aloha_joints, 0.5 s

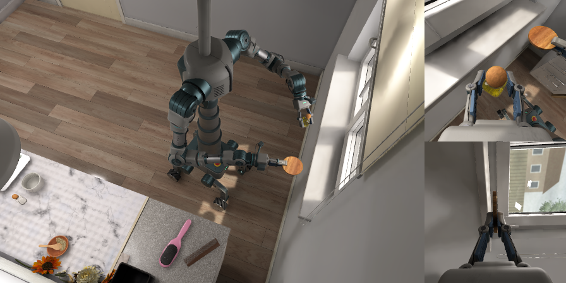R joints -3 19 -21 116 5 -15 101, 512 -105 160, 91 41 -1, 1 1 100, 6. L joints 28 36 -27 125 -138 75 13, 510 136 214, 61 -43 -66, -57 -82 1, 42. Torso joints 417. Base. Camera 558 -820 1510, -27 41 -87, 84 54 0
[0.484, 0.635, -0.475, 2.179, -2.403, 1.315, 0.232, 0.44, -0.055, 0.323, -0.369, 2.016, 0.082, -0.260, 1.762, 0.07, 0.417, 0.000, 0.000, 0.000]

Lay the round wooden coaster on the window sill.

[0.594, 0.529, -0.537, 2.020, -2.471, 1.313, 0.226, 0.34, 0.112, 0.032, -0.432, 1.731, -0.029, -0.242, 1.663, 0.00, 0.417, 0.000, 0.000, 0.000]
